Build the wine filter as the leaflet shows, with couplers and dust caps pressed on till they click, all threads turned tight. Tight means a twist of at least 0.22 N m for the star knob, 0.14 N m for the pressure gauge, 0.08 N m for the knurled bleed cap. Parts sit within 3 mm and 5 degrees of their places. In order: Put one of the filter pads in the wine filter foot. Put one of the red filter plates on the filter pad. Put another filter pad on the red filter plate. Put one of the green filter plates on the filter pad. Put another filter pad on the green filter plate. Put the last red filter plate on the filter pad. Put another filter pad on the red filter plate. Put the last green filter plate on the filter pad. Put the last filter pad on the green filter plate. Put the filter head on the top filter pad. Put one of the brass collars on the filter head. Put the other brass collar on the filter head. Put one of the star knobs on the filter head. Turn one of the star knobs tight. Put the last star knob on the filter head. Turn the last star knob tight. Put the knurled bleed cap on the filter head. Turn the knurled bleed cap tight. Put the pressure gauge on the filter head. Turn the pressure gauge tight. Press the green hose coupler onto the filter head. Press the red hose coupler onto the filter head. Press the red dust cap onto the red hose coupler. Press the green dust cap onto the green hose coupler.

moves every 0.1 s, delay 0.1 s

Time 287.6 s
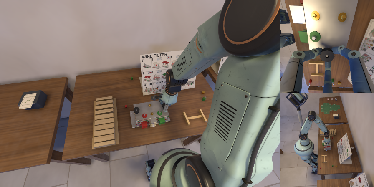C556 R539656331500600498527501596029t500477645i521510645m483513645e545517291 E490556

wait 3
Rt501519491i476489487m522482485
Rt500503499i496498499m504496499
Rt500498500i501501500m499501500
Rt500497500i503502500m497501500
Rt500497500m496501500
hold
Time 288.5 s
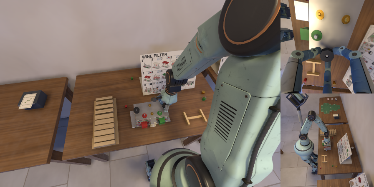C556 R539656331500600499519501598034t500474646i521513646m480513646e545517291 E490556

Rt500499500
hold
R501495501i500499500m501499500
R503483502500497500500t500507498i491494497m510494496
R511479505500492500500t500516494i480488490m521488490
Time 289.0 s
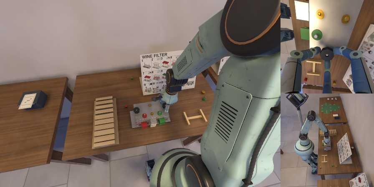C556 R540654331500600498518502598037t500472646i522513646m478513646e546517290 E490556

R526488513500485500500t500521491i475485486m525486486
R539501521500480500500t500494503i509505504m491505504
R545509525500478500500
R546512525500477500500
R545513525500478499500
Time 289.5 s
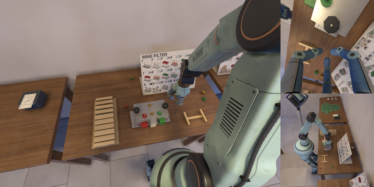C556 R557652341499600498485501599028t500476646i519511645m482510645e552517292 E490556

R546514526501478499500
R546514526501478499500
R545514525501479499500
R546514525501479499500
R546514525501479499500
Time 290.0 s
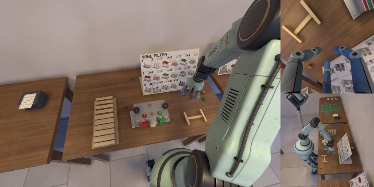C556 R582660355499600499446501584036t500474647i523513646m478513646e565527305 E490556

R546513524500480499500
R546513524500480499500
R546513524501480500500
R545513523501481500500
R542512521501482499500
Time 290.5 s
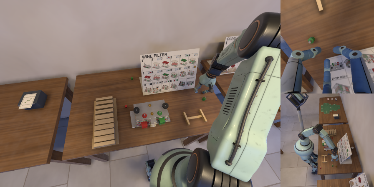C556 R608667369499600499418500558036t500474647i523513646m478513646e579540314 E490556

R536512518501483499500
R525512512501486499500
R515510507501489499500
R505505503
hold
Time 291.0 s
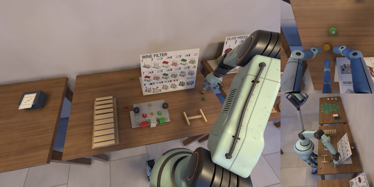C556 R622673376500600500406500534036t500474647i523513646m478513646e589553319 E490556

hold
hold
R501508500500499500500
R501517500
R501519500
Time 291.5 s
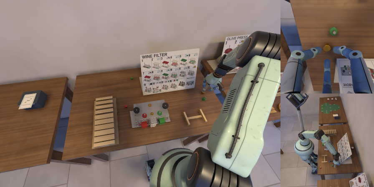C556 R623675376500600500406500533036t500474647i523513646m478513646e589554320 E490556

R500516500
R500515500
R500513500
R500509500
hold
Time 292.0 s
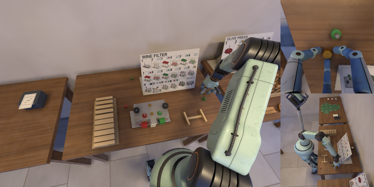C556 R623684376500600500406500533036t500474647i523513646m478513646e591560322 E490556

hold
Rt500505500i495497500m504498500
Ri491495500m508496500
Rt500505500i496498500m504498500
Rt500505500i495498500m504498500
Rt500505500i497499500m503498500
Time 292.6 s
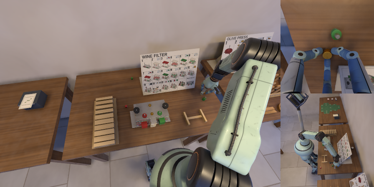C556 R623684376500600500406500533025t500478647i517510647m483510646e591560323 E490556

Rt500503499i494497498m505497498
Rt500507496i488493494m512493494
Rt500513493i482489489m518490489
Rt500513493
hold
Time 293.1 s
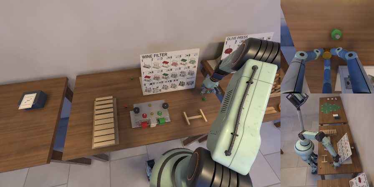C556 R623684376500600500406500533019t500482646i515508646m485509646e591560323 E490556

hold
hold
Rm516490491
hold
hold
R490489495499500500500
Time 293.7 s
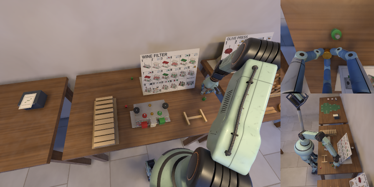C556 R623684376500600500406500533019t500482645i515508646m485509645e591560323 E490556

R479479489
R469474484
R463475481
R461475480
R461475480499501500500
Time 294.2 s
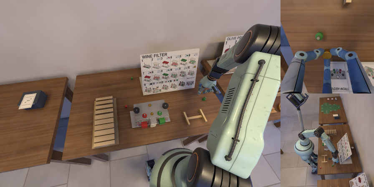C556 R610674370500600500406500533019t500482645i515508646m485508645e583547318 E490556

R460475480
R460475480
R461476480
R461476480
R461477479
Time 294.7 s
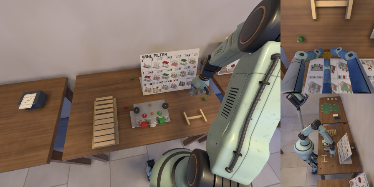C556 R589660358501600500406501534019t500482645i515508646m485508645e569530307 E490556

R459477479
R459479479
R459480478
R459482478
R458484477
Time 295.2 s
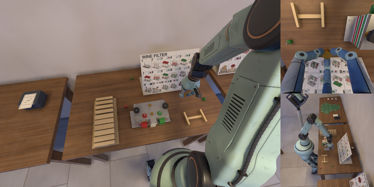C556 R567648346501600499406501534019t500482645i515508646m485508645e557518293 E490556

R456487477499500501500
R457491477
R456495476
R455499476
R456504477500499501500
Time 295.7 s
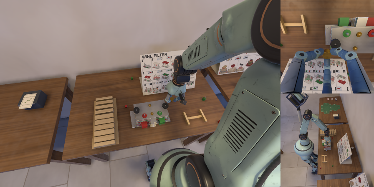C556 R543642333501600499406501534019t500482645i515508646m485508645e548511280 E490556

R457509478
R464511481
R471512485500500502500
R478513489
R486511492
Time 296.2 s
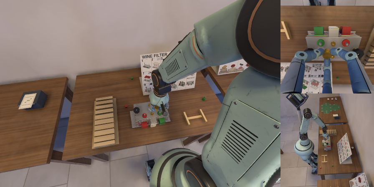C556 R523646322501600500406501534019t500482645i515508646m485508645e541511278 E490556

R493506497
hold
hold
hold
R500501500
